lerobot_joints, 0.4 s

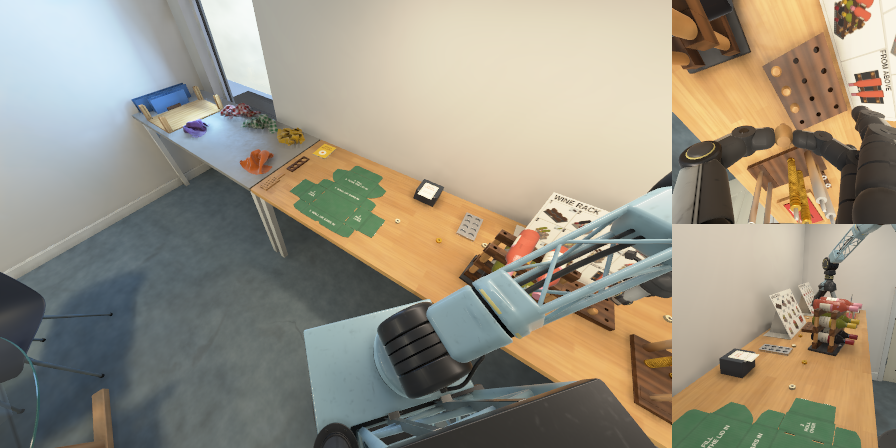R joints 83 51 -12 76 12 53 -17, 64 -815 180, 0 -2 -100, 17 -98 2, 18, tips 0 -22 157, 30 97 176, 0 19 159, -30 97 175. Torso joints 577. Base. Camera 13 185 922, 61 -14 -78, -23 -97 0
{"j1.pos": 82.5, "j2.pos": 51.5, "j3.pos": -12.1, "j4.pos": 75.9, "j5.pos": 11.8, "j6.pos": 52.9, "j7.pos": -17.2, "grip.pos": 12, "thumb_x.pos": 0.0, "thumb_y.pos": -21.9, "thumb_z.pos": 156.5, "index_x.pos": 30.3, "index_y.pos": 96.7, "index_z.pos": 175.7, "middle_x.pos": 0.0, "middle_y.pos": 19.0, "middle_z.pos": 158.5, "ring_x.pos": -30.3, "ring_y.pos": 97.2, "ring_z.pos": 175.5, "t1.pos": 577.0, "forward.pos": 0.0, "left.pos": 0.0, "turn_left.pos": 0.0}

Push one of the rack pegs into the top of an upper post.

{"j1.pos": 80.1, "j2.pos": 40.7, "j3.pos": -9.9, "j4.pos": 84.7, "j5.pos": 7.9, "j6.pos": 54.8, "j7.pos": -26.1, "grip.pos": 2, "thumb_x.pos": 0.0, "thumb_y.pos": -11.4, "thumb_z.pos": 152.0, "index_x.pos": 30.3, "index_y.pos": 94.3, "index_z.pos": 176.8, "middle_x.pos": 0.0, "middle_y.pos": 0.4, "middle_z.pos": 148.8, "ring_x.pos": -30.3, "ring_y.pos": 95.9, "ring_z.pos": 175.9, "t1.pos": 577.0, "forward.pos": 0.1, "left.pos": 0.0, "turn_left.pos": 0.0}
